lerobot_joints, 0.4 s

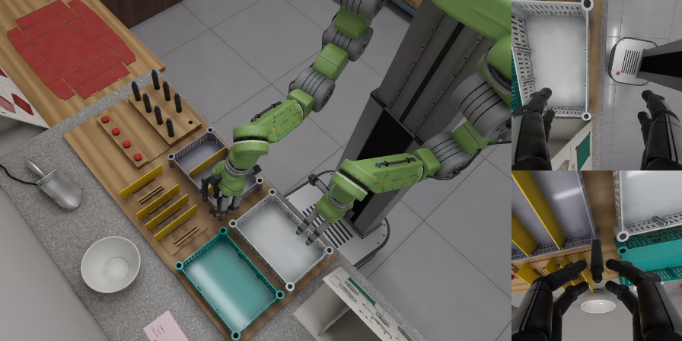R joints -18 -6 57 64 133 115 73, 584 -70 132, 38 -3 -92, 9 100 1, 27, tips 18 -22 147, 18 22 147, -18 21 146, -18 -21 146. L joints -11 -51 87 78 64 -148 79, 369 129 133, 1 -6 -100, -99 -13 0, 126, tips 18 74 147, 18 -74 147, -18 -74 147, -18 74 147. Torso joints 838. Base. Camera 822 337 1184, -32 -36 -88, -82 57 6
{"right_j1.pos": -18.2, "right_j2.pos": -5.8, "right_j3.pos": 56.7, "right_j4.pos": 64.2, "right_j5.pos": 133.4, "right_j6.pos": 115.2, "right_j7.pos": 73.3, "right_grip.pos": 22, "right_thumb_x.pos": 18.3, "right_thumb_y.pos": -21.7, "right_thumb_z.pos": 146.9, "right_index_x.pos": 18.4, "right_index_y.pos": 21.7, "right_index_z.pos": 146.8, "right_middle_x.pos": -18.4, "right_middle_y.pos": 20.6, "right_middle_z.pos": 146.2, "right_ring_x.pos": -18.4, "right_ring_y.pos": -20.6, "right_ring_z.pos": 146.3, "left_j1.pos": -10.6, "left_j2.pos": -51.3, "left_j3.pos": 86.9, "left_j4.pos": 78.4, "left_j5.pos": 63.7, "left_j6.pos": -147.7, "left_j7.pos": 79.2, "left_grip.pos": 100, "left_thumb_x.pos": 18.4, "left_thumb_y.pos": 74.0, "left_thumb_z.pos": 146.6, "left_index_x.pos": 18.4, "left_index_y.pos": -74.1, "left_index_z.pos": 146.5, "left_middle_x.pos": -18.4, "left_middle_y.pos": -74.1, "left_middle_z.pos": 146.5, "left_ring_x.pos": -18.4, "left_ring_y.pos": 74.1, "left_ring_z.pos": 146.5, "t1.pos": 837.8, "forward.pos": 0.0, "left.pos": 0.0, "turn_left.pos": 0.0}

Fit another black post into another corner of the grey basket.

{"right_j1.pos": -18.1, "right_j2.pos": -5.4, "right_j3.pos": 61.6, "right_j4.pos": 63.5, "right_j5.pos": 129.4, "right_j6.pos": 122.2, "right_j7.pos": 68.6, "right_grip.pos": 22, "right_thumb_x.pos": 18.3, "right_thumb_y.pos": -21.9, "right_thumb_z.pos": 146.9, "right_index_x.pos": 18.4, "right_index_y.pos": 21.8, "right_index_z.pos": 146.7, "right_middle_x.pos": -18.4, "right_middle_y.pos": 21.9, "right_middle_z.pos": 146.9, "right_ring_x.pos": -18.4, "right_ring_y.pos": -21.5, "right_ring_z.pos": 146.4, "left_j1.pos": -10.6, "left_j2.pos": -51.3, "left_j3.pos": 86.9, "left_j4.pos": 78.4, "left_j5.pos": 63.7, "left_j6.pos": -147.7, "left_j7.pos": 79.2, "left_grip.pos": 100, "left_thumb_x.pos": 18.4, "left_thumb_y.pos": 74.0, "left_thumb_z.pos": 146.6, "left_index_x.pos": 18.4, "left_index_y.pos": -74.1, "left_index_z.pos": 146.5, "left_middle_x.pos": -18.4, "left_middle_y.pos": -74.1, "left_middle_z.pos": 146.5, "left_ring_x.pos": -18.4, "left_ring_y.pos": 74.1, "left_ring_z.pos": 146.5, "t1.pos": 837.8, "forward.pos": 0.0, "left.pos": 0.0, "turn_left.pos": 0.0}
